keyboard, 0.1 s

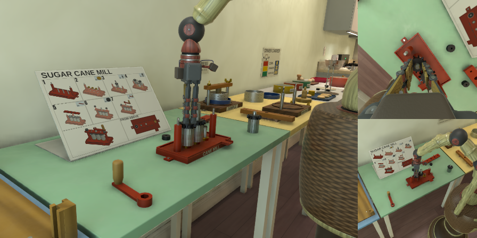R 38 226 930, 0 100 0, -28 0 96, 29. Base. Camera 355, 1 25 97, 100 -3 0

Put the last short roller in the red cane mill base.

> a1
